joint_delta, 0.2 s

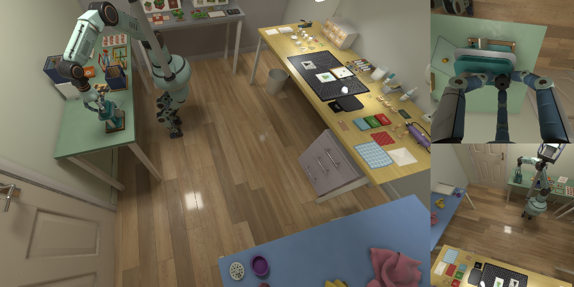R joints -62 36 71 -9 68 -6, 282 522 997, 1 1 -100, 34 94 1, 36, tips 0 -26 146, 23 13 147, -22 13 146. Torso joints 237. Base. Camera -240 1318 1760, -10 -50 -86, -98 18 1

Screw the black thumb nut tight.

R500499502501498207499t500500500i500500500m500500500 B500500500
